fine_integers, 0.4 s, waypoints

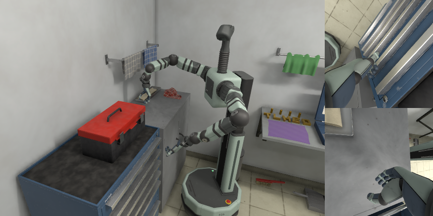R 591 -241 1011, 63 12 -76, -77 -2 -64, 36, tips 12 15 104, 18 64 105, 3 64 105, -10 64 102. L 481 285 935, 87 -50 4, -4 2 100, 0, tips 54 -81 67, 20 -68 88, 4 -71 93, -11 -66 88. Base. Camera 668 1390 1734, -13 -89 -44, -99 14 2
59062,-24120,101066,-18370,17240,-5418,3591,1240,1513,10432,1788,6356,10499,332,6370,10547,-1027,6416,10190,48079,28488,93494,13731,7967,8293,0,5379,-8080,6667,1962,-6778,8798,388,-7080,9335,-1108,-6633,8846,0,0,0

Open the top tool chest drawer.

59110,-24118,101040,-18364,17241,-5401,3615,1251,1522,10433,1793,6396,10541,337,6341,10554,-1024,6416,10186,49205,28840,92058,11956,7180,9035,0,5387,-8075,6669,1956,-6832,8869,384,-7114,9344,-1111,-6623,8841,14,-24,-4
